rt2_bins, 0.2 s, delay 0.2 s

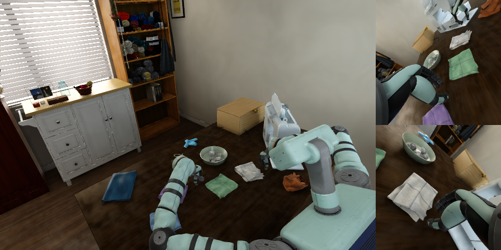R 538 -243 80, -7 2 -100, 91 -40 -7, 26, tips 13 20 105, 18 59 105, 3 59 105. L 620 139 133, 3 -4 -100, -57 82 -5, 23, tips 13 -22 104, 18 -57 105, 3 -57 105. Base. Camera -24 540 845, 76 -44 -47, -54 -84 -8

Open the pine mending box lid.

0 121 126 132 129 130 141 171 128 128 128 128 128 128 128 128 128 128 128 128 128 128 128 183 128 128 128 128 128 128 128 128 128 128 128 128
